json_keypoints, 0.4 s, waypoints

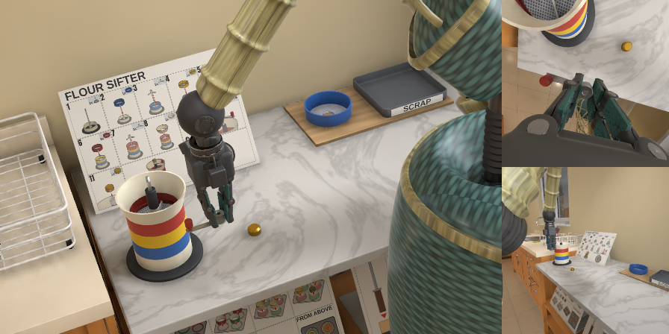R 613 -37 181, 0 -1 -100, -55 -84 0, 19. Camera -258 927 1208, 51 -63 -58, -82 -56 -11
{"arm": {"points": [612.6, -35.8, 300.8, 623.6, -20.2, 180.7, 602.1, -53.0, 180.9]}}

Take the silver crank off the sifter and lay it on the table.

{"arm": {"points": [612.0, -36.9, 203.6, 622.2, -22.8, 83.6, 603.2, -52.0, 83.6]}}
